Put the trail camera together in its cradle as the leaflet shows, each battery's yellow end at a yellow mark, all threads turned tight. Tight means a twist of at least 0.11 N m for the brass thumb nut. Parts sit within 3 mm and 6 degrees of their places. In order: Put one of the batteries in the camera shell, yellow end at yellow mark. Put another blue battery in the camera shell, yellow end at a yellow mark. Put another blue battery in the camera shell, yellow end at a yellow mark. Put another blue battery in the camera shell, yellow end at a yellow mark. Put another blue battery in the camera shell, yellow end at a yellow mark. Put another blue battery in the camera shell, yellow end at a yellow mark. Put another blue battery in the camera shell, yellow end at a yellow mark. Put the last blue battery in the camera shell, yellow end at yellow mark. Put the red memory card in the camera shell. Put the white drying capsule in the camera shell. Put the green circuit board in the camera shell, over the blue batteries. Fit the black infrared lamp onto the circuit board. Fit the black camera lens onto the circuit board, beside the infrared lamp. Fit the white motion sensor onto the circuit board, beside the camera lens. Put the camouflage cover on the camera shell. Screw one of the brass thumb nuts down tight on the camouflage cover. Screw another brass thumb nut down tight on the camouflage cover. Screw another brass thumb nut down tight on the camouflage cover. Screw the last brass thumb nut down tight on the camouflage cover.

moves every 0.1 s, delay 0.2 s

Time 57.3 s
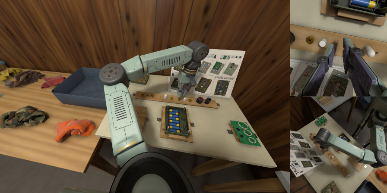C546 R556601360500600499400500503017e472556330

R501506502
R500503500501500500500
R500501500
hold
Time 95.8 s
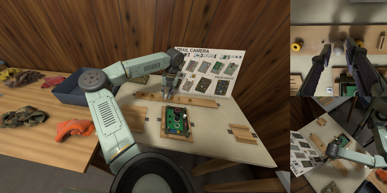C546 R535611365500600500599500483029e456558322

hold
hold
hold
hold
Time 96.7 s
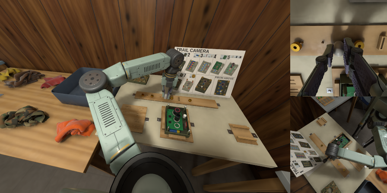C546 R535610365500600500599500484019e456559322

R505463458
R506472447
R507480442
R507485440
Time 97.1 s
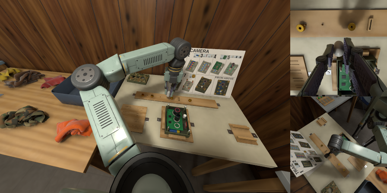C546 R536596354500600501599500484019e455550318

R507490439
R507497439e497491493
R505513447e498499498
R504529457
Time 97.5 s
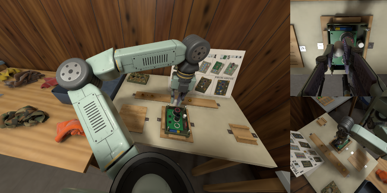C546 R539589329500600501599500483019e452543313

R503533475
R502528490
R501517498
R500510500
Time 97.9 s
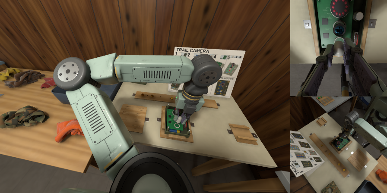C546 R541598312499600501599501483019e452543313

hold
hold
R500500500
hold
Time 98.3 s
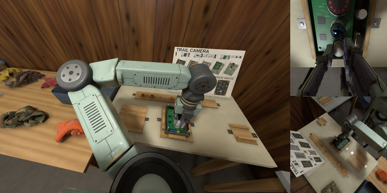C546 R542603311500600500599500484019e451545314

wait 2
R500501500
R500504500
R500505500
R500505500
R500504500
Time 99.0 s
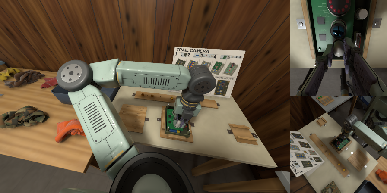C546 R541604311500600500599500483019e451546314

hold
R500501500
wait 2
R500500500500500500510
R500500500500500500508
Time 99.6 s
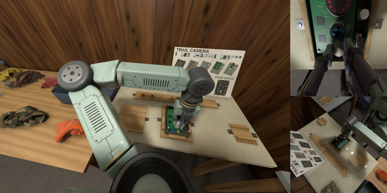C546 R541606311500600500599500484019e451546314

hold
hold
R500497500
R500488500
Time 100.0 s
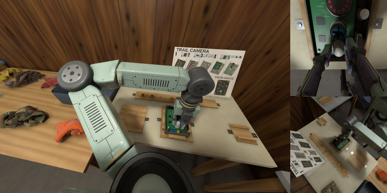C546 R541606311500600500599500484027e451546314

R499477503500502500500
R495464510500509500500
R489459521500516500540e495504498
R482469537500520500540e492516501
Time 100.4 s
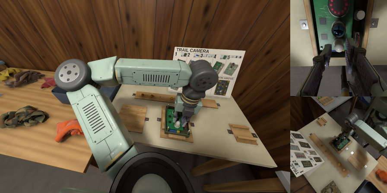C546 R541599312500600500598500481027e451545313

R476484551500522500540e489518499
R472498557500522501540e488510494
R471505558500522501540e490499490
R472508557501522501540e492502493
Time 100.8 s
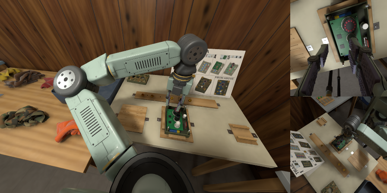C546 R533587329501600500588499453045e447549312

R471509559501523500540e496505498
R471510558501523500540e499502500
R471509558501523500540e502504504
R472509558502523501535
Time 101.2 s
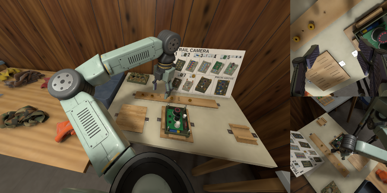C546 R521590352501600499569499427080e444551310

R472510558501522501500e510503510
R472510558501522501500e513498510
R471509558502523500500
R472509558502523500500
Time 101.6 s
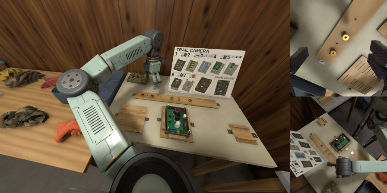C546 R508594377500600498541499409115e447553313

R472510558501522501500
R473511557501522501500
R473513555502522501500
R476519549502520501500
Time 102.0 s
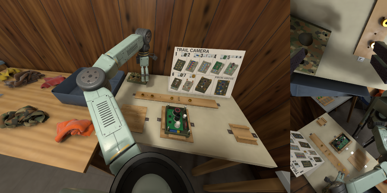C546 R496597401501600498509498400120e456555321

R479525544502519501500
R487528528502515501500
R493527515502510501500
R496520505502505501500
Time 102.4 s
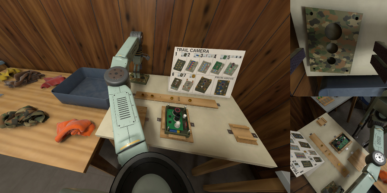C546 R487605420501600498481499402120e474560331

R499511502
hold
R500502501500500501500
hold
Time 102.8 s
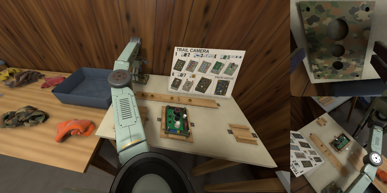C546 R486612422501600500474500403120e476564333

hold
R499505501
R499509501
R499513501
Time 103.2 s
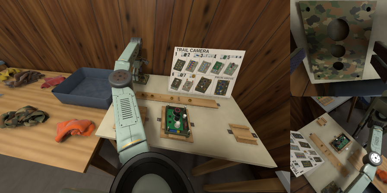C546 R486613422500600500474500404120e476564333

R499512501
R500510500
R500508500
R500505500
